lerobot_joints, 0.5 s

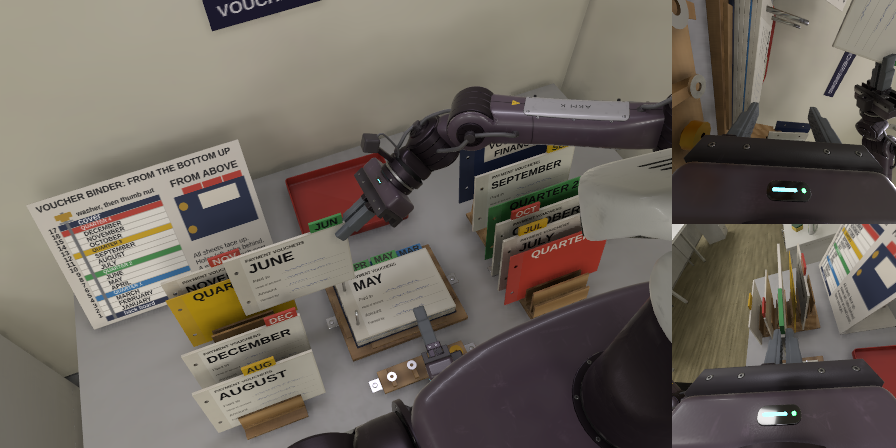R joints 79 31 -91 87 -39 26 -112, 507 83 286, -10 82 -56, 98 0 -18, 4. L joints -19 1 -53 76 54 30 -68, 384 -17 94, 100 -8 4, -2 17 98, 71. Torso joints 830. Base. Camera 6 198 1034, 56 -12 -82, -33 -94 -9
{"right_j1.pos": 78.8, "right_j2.pos": 30.8, "right_j3.pos": -91.1, "right_j4.pos": 87.3, "right_j5.pos": -38.5, "right_j6.pos": 26.3, "right_j7.pos": -111.7, "right_grip.pos": 4, "left_j1.pos": -18.9, "left_j2.pos": 1.1, "left_j3.pos": -53.4, "left_j4.pos": 75.9, "left_j5.pos": 54.1, "left_j6.pos": 29.9, "left_j7.pos": -68.5, "left_grip.pos": 65, "t1.pos": 829.9, "forward.pos": 0.0, "left.pos": 0.0, "turn_left.pos": 0.0}

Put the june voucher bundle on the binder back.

{"right_j1.pos": 82.0, "right_j2.pos": 43.6, "right_j3.pos": -92.5, "right_j4.pos": 86.7, "right_j5.pos": -47.6, "right_j6.pos": 43.4, "right_j7.pos": -114.5, "right_grip.pos": 0, "left_j1.pos": -22.7, "left_j2.pos": 5.8, "left_j3.pos": -48.2, "left_j4.pos": 76.8, "left_j5.pos": 64.8, "left_j6.pos": 51.0, "left_j7.pos": -61.9, "left_grip.pos": 23, "t1.pos": 830.0, "forward.pos": 0.1, "left.pos": -0.1, "turn_left.pos": 0.0}
